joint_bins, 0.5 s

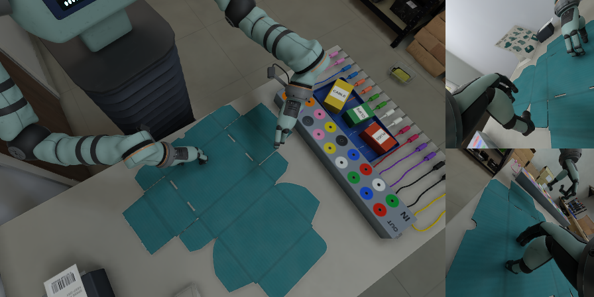R joints 23 21 -34 101 62 -80 8, 416 -48 15, 1 0 -100, 53 85 0, 42, tips 11 13 104, 17 68 105, 3 68 105. L joints 32 22 -6 82 87 -84 -22, 546 156 101, 15 -24 -96, -51 81 -28, 29, tips 13 -11 91, 13 -68 92, 5 -36 62. Torso joints 344. Base. Camera 638 -114 697, -26 22 -94, 66 75 0

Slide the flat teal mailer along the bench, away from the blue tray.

128 128 128 128 128 128 129 162 131 125 128 128 128 128 129 128 129 128 128 128 129 128 128 129 90 128 128 128 128 128 128 128 128 128 128 128 128 128
